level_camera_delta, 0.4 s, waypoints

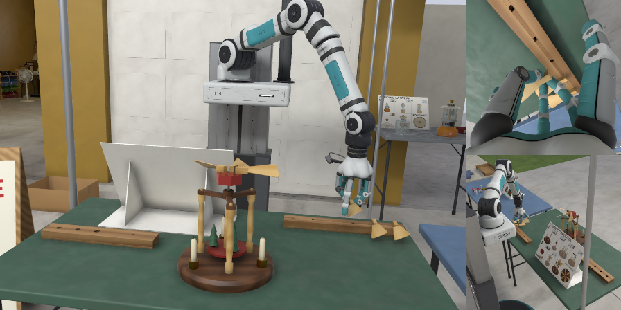R 390 424 1265, 1 100 4, 98 0 -18, 9, tips 0 -12 146, 90 -29 145, 7 11 146, -7 11 146, -90 -29 145. Base. Camera 529, 1 22 98, 100 -3 0

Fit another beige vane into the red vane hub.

R430420460500528501491t500515491i500500500m496488493r504489493l501500500 B501500500
